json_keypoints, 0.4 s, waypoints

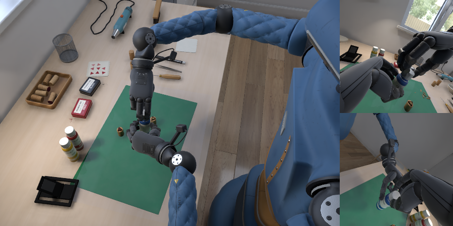R 576 -15 158, 3 23 -97, -18 96 22, 19, tips 16 29 123, 25 65 124, 6 64 124, -14 43 57. L 578 3 109, 29 -82 -50, -95 -28 -9, 28, tips 17 -23 124, 25 -67 125, 6 -68 125, -14 -43 57. Camera 369 458 863, 15 -56 -81, -97 -25 -1
{"right": {"points": [572.5, -42.5, 274.9, 579.4, -33.8, 153.8, 572.2, 3.7, 162.5], "thumb": [16.2, 28.6, 123.4], "index": [25.1, 64.7, 124.4], "middle": [5.6, 63.8, 124.1], "ring": [-13.6, 42.9, 56.7]}, "left": {"points": [543.1, 101.4, 168.9, 554.8, -3.4, 106.8, 600.6, 10.2, 111.0], "thumb": [16.6, -23.2, 123.6], "index": [25.3, -67.1, 124.6], "middle": [5.6, -68.1, 125.0], "ring": [-13.6, -43.2, 56.9]}}

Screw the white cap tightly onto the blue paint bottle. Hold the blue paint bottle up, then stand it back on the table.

{"right": {"points": [573.2, -43.8, 274.2, 571.2, -25.5, 155.0, 580.7, -3.7, 160.7], "thumb": [19.8, 54.9, 114.2], "index": [24.2, 51.6, 120.2], "middle": [5.6, 49.6, 117.9], "ring": [-13.5, 43.0, 56.7]}, "left": {"points": [524.7, 94.3, 167.1, 562.7, -4.0, 107.4, 592.4, 10.5, 111.6], "thumb": [20.0, -51.8, 114.3], "index": [24.4, -51.2, 119.6], "middle": [5.6, -53.0, 119.5], "ring": [-13.5, -43.3, 56.9]}}
